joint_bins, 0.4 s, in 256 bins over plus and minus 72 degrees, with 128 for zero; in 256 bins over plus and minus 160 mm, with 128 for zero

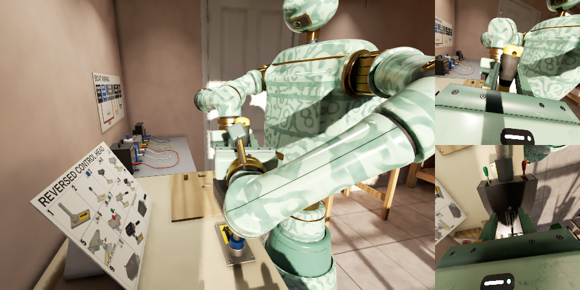R joints 77 3 -83 94 104 -103 41, 386 103 213, 4 21 -98, -98 18 0, 44. L joints 89 50 -120 79 -126 -114 94, 405 186 332, -41 -89 22, -91 42 0, 33. Torso joints 406. Base. Camera 635 599 455, -37 -89 -28, -92 38 -1

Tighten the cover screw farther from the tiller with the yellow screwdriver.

128 128 128 128 128 128 128 101 123 113 135 108 146 88 162 52 128 128 128 128
